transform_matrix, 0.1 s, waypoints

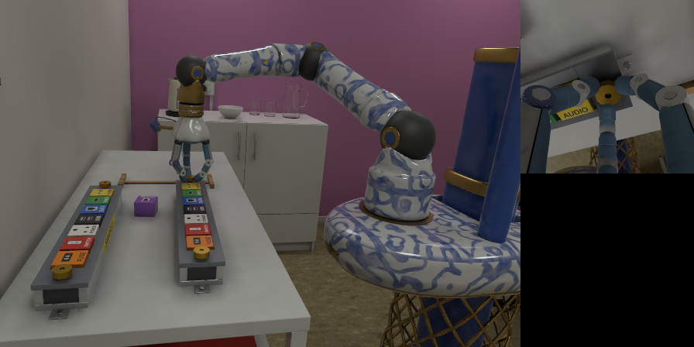R 491 -242 920, 0 -1 -100, -81 -58 1, 20, tips 0 -17 146, 16 8 146, -16 9 146. Base. Camera 601 730 1214, -28 -92 -28, -96 27 6
matrix: 0.581 -0.814 0.001 0.491 -0.814 -0.581 -0.012 -0.242 0.011 0.006 -1.000 0.920; gripper: 0.020; thumb: 0.000 -0.017 0.146; index: 0.016 0.008 0.146; middle: -0.016 0.009 0.146
base: 0.000 0.000 0.000

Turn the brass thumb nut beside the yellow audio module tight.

matrix: 0.309 -0.951 0.006 0.490 -0.951 -0.309 -0.013 -0.242 0.014 -0.001 -1.000 0.921; gripper: 0.005; thumb: 0.000 -0.009 0.142; index: 0.002 0.003 0.140; middle: -0.005 0.003 0.141
